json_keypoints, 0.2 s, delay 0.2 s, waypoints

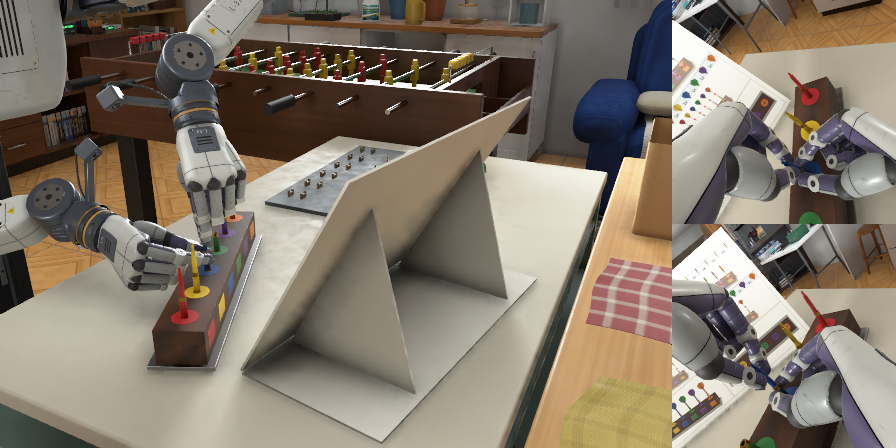R 475 83 73, 61 74 -28, 77 -64 0, 0, tips 15 38 124, 16 57 126, 7 44 64, -10 42 57, -22 41 52. L 479 87 106, 0 1 -100, -89 46 0, 0, tips 15 -39 124, 17 -55 126, 6 -44 66, -10 -40 58, -21 -40 53. Base. Camera 1098 -397 448, -58 71 -40, 78 63 0
{"right": {"points": [400.9, -5.6, 105.9, 466.9, 89.5, 72.6, 482.3, 76.8, 72.6], "thumb": [15.3, 38.2, 123.9], "index": [16.2, 56.7, 125.6], "middle": [6.7, 44.2, 64.3], "ring": [-10.5, 42.4, 57.1], "little": [-21.5, 41.4, 51.9]}, "left": {"points": [478.8, 86.5, 226.3, 470.0, 92.0, 106.3, 487.8, 82.9, 106.3], "thumb": [14.9, -39.2, 124.4], "index": [16.6, -54.6, 125.6], "middle": [6.2, -43.7, 66.1], "ring": [-9.5, -40.1, 58.5], "little": [-21.1, -39.7, 52.9]}, "base": [0.0, 0.0, 0.000]}

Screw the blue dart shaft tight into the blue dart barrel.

{"right": {"points": [400.3, -5.1, 105.9, 467.3, 89.3, 72.8, 482.5, 76.4, 72.8], "thumb": [16.6, 45.0, 121.9], "index": [17.3, 49.6, 123.4], "middle": [6.6, 44.2, 64.2], "ring": [-10.6, 42.7, 56.7], "little": [-20.7, 40.6, 52.7]}, "left": {"points": [479.8, 85.9, 226.3, 473.0, 94.2, 106.4, 485.7, 78.8, 106.2], "thumb": [16.0, -50.6, 120.7], "index": [18.2, -43.8, 121.7], "middle": [6.2, -43.7, 63.1], "ring": [-9.6, -41.1, 56.9], "little": [-21.1, -40.7, 51.9]}, "base": [-0.1, 0.3, 0.001]}
